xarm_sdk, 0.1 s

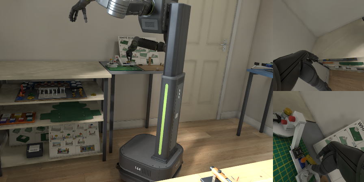R 459 -332 875, -3 -16 -99, 94 -34 2, 10, tips 13 23 105, 13 56 106, 6 37 62, -8 34 55, -18 32 50. L 380 402 1196, 0 0 -100, -100 0 0, 81, tips 13 10 103, 18 -89 104, 3 -90 105, -11 -90 102, -24 -88 86. Base. Camera -635 1472 1205, 46 -84 -29, -86 -50 6
right.set_servo_cartesian([459.3, -332.4, 874.6, 178.6, 9.4, 70.0])
right.set_gripper_position(110)
right.move_thumb(12.6, 23.0, 104.6)
right.move_index(12.9, 55.6, 105.6)
right.move_middle(5.6, 36.6, 61.9)
right.move_ring(-8.0, 33.8, 55.4)
right.move_little(-17.7, 32.3, 49.5)
left.set_servo_cartesian([380.0, 402.3, 1195.6, 179.9, -0.1, -90.1])
left.set_gripper_position(850)
left.move_thumb(12.6, 10.4, 103.3)
left.move_index(17.7, -89.1, 104.2)
left.move_middle(3.3, -89.6, 105.2)
left.move_ring(-10.5, -90.1, 102.1)
left.move_little(-23.6, -87.9, 85.7)
base.move(0.0, 0.0, 0.0)

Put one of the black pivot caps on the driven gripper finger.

right.set_servo_cartesian([429.1, -359.4, 881.6, 178.6, 8.6, 70.7])
right.set_gripper_position(130)
right.move_thumb(12.6, 21.4, 104.5)
right.move_index(12.8, 56.2, 105.6)
right.move_middle(5.5, 36.5, 61.9)
right.move_little(-17.8, 32.4, 49.4)
left.set_servo_cartesian([379.7, 402.2, 1195.7, 179.9, -0.1, -90.1])
